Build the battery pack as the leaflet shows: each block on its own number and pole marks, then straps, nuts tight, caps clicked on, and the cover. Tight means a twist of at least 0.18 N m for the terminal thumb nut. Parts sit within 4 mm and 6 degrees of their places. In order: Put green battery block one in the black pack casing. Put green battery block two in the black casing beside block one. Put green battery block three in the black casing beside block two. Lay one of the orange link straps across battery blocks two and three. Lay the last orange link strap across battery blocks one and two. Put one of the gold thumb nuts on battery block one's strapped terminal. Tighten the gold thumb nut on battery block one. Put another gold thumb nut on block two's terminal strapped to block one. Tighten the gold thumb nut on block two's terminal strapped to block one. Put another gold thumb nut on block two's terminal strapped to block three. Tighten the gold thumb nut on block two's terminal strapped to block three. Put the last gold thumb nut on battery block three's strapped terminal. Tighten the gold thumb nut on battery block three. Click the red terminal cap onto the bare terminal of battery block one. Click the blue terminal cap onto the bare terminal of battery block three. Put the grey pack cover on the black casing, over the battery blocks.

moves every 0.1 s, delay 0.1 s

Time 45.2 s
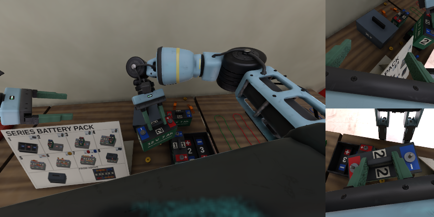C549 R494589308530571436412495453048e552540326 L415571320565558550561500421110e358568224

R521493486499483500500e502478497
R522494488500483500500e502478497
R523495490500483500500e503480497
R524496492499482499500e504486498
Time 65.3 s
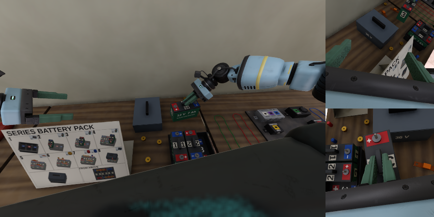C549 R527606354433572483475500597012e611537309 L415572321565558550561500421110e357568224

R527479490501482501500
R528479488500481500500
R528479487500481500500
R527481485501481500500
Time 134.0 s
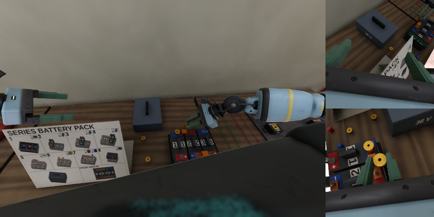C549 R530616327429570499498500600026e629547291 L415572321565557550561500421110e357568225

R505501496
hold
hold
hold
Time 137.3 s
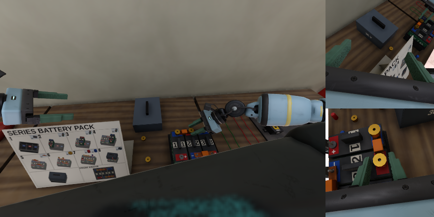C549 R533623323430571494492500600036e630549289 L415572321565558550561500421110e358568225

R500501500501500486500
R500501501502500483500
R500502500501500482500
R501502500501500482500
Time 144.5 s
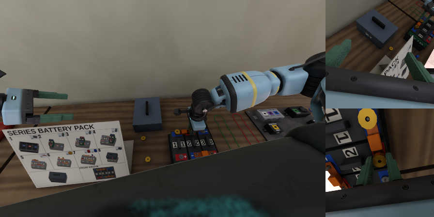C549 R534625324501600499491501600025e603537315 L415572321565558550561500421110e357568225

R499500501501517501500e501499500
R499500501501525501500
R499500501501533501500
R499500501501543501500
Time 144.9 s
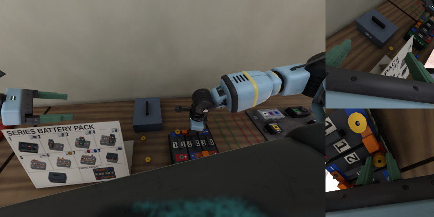C549 R534625323501600499514501599025e603536315 L415572320565558550561500421110e357568225

R500500501501543501510e501502499
R500500501501509500509
R499500500500469500500
R499500500500450500500e499496500
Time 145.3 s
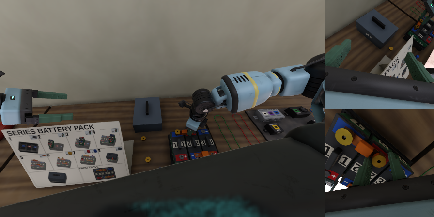C549 R534625323501600500547500588034e604537314 L415572321565558550561500421110e357568225

R500500500500446500500
R500500500500446500500
R501501500500446499500e498495501
R500500500500446499500
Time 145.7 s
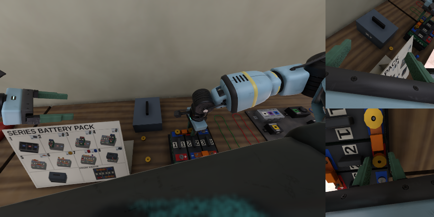C549 R534625324500600500469500595034e603536315 L415572321565558550561500421110e358568225

R499499500500454500482
R500500500500491500500
R501500499500531500500e500500500
R500500500500551501500
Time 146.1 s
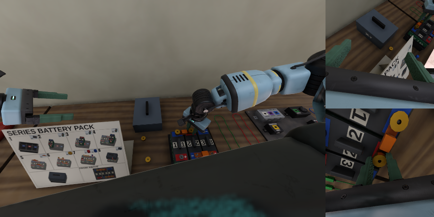C549 R534625323500600500438500579026e603535315 L415572321565558550561500421110e357568225

R500500500500554501500
R499500500500554501500e501503500
R499500501500554501500
R499500501500554501500
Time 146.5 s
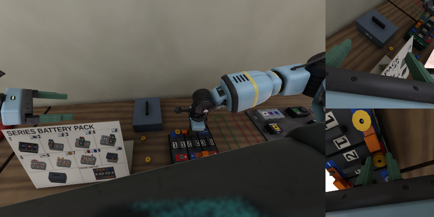C549 R534625323500600499514500599026e603536315 L415572321565558550561500421110e357568225

R499500501501546501510
R500500501501509500508e500499500
R500500501500469500500
R499500501500450500500
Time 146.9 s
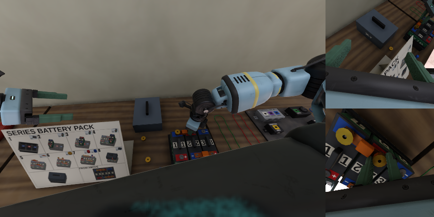C549 R534625323500600500554500584026e604538314 L415571320565558550561500421110e357568225

R500500501500446499500e497494501
R500500500500445499500
R500500500500446500500
R500501500500446500500e497495501
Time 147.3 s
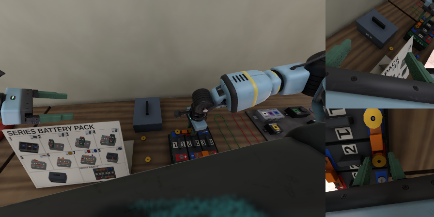C549 R534625324500600500469500595034e603536315 L415572321565557550561500421110e358568225

R500500500500453500483
R500499500500491500500
R500499500500532500500
R500499500500551500500e500503500
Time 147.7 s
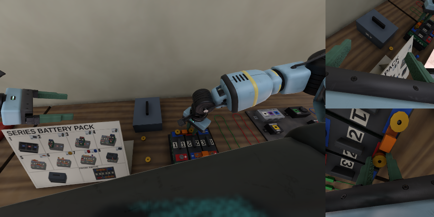C549 R534625323500600500438500579026e603535315 L415572321565558550561500421110e358568225

R500499500500554501500
R500499500500554501500
R500499501500554500500e502503499
R500499501500554500500
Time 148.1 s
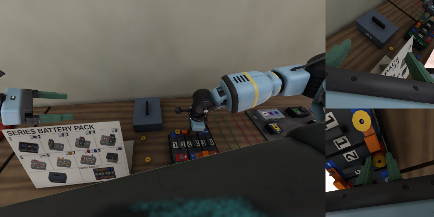C549 R534625323500600499514501599026e604537314 L415572321565558550561500421110e358568225

R500499501501547500510
R500499501501509500508e500499500
R499500500500468500500
R499500499500449500500
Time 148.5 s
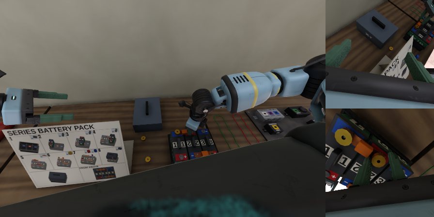C549 R534625324500600500548500588034e604538314 L415572321565558550561500421110e357568225

R500500499500446500500e499495500
R501500500500446499500
R500500500500446499500
R500500500499446499500e497495501
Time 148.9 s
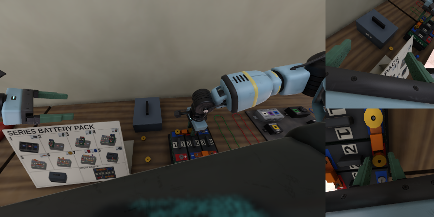C549 R534625324500600500479500598034e603536315 L415572321565558550561500421110e358568225

R500500500499454499483
R500500500500492500500
R500501500500531501500e501502500
R500501500500550501500
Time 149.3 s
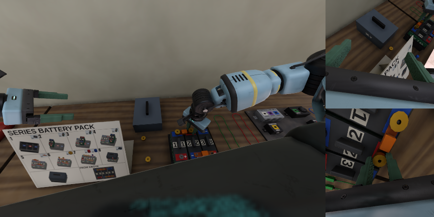C549 R534625324500600500433500574026e603535315 L415572321565558550561500421110e358568225

R500501500500554501500
R500501500501555501500e502504499
R500501501501555500500
R500501501500555500500
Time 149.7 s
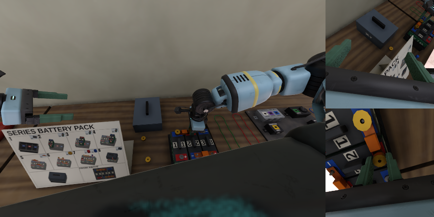C549 R534625323500600500514500599026e604536315 L415572321565558550561500421110e357568225

R500501501501547501510e502504499
R500500501501509501508
R500500500500469500500
R499500500500450499500e497496501
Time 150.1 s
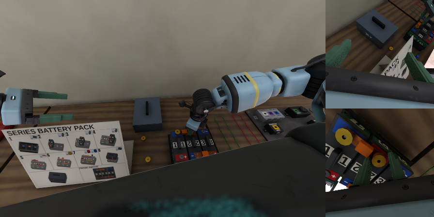C549 R534625323500600500554500584034e604537314 L415572321565558550561500421110e357568225

R499500500500446499500
R500500500500446499500e498494501
R501501500499446499500
R500499500500446500500
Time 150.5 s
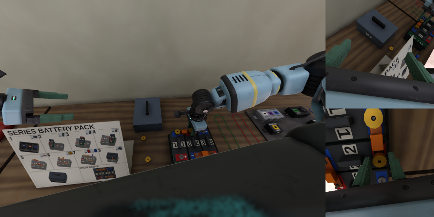C549 R534625324500600500479500598034e603536315 L415572321565558550561500421110e358568225

R500499500500454500483e499495500
R500500500500491500500
R500500500500531500500
R500500500500550501500e502504499
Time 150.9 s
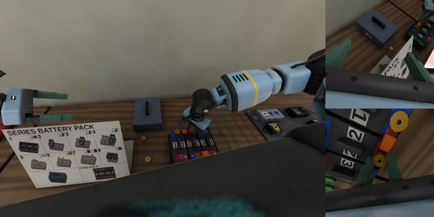C549 R534625323500600500438500579026e603534315 L415572321565558550561500421110e358568225

R500500500500551501500
R500500500500532500500
hold
hold
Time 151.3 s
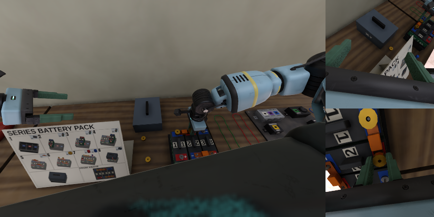C549 R534625323500600500491500600026e603536315 L415572321565558550561500421110e357568225

R500500501500500500500
R500500501500504500500
R500500501500523500500
R500500501500542501500e502502499
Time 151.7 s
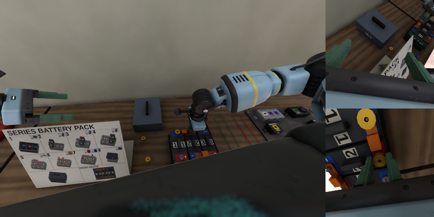C549 R534625323500600500498500600026e603536315 L415572321565558550561500421110e358568225

R500500501500551501500
R500500501500547500510
R500500501500510500509e499499500
R500500500500469500500
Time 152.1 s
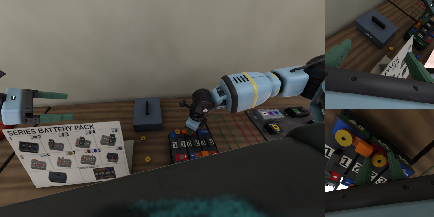C549 R535625324501600500558500581035e604538314 L415572321565558550561500421110e357568225

R499500500500450500500
R499501499500446500500e499496501
R500500500500446499500
R500500500500446499500
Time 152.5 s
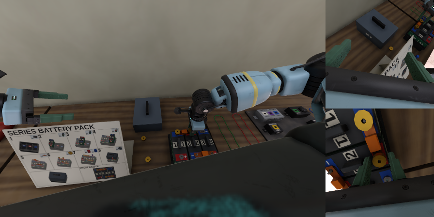C549 R534625324500600500499500600035e603537315 L415572321565558550561500421110e358568225

R500500500500446500500e497494501
R500500500500453500482
R500500500500491500500
R500499500500532500500
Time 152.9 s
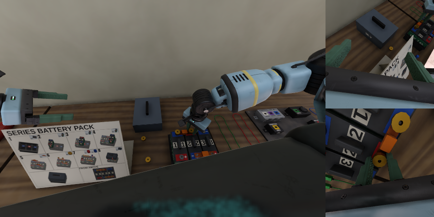C549 R534625323500600500429500570027e603534315 L415572320565558550561500421110e358568225

R500500500500550500500e500503500
R500499500500554501500
R500499500500554501500
R500499501500554501500e502503499
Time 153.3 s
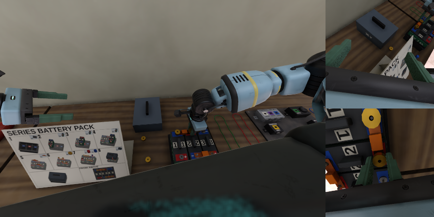C549 R535625323500600500494500600026e603536315 L415572321565558550561500421110e358568225

R500499501500554501500
R500499501501547500510
R500499501501509500508
R500500501500468500500e498495500
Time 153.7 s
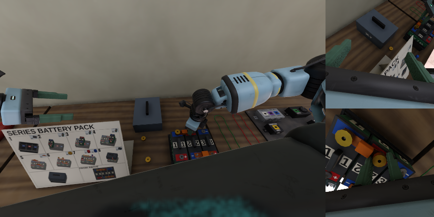C549 R534625323500600500557500582028e604538314 L415572321565557550561500421110e358568225

R499500499500450500500
R499500499500446499500
R500501499499446499500e498496502
R501500500499446499500
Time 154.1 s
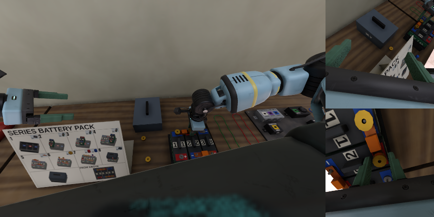C549 R534625324500600500499500600034e603537315 L415572321565558550561500421110e358568225

R500500501500446500500
R500499500500453500483e498495500
R500500500500491500500
R500500500500532500500
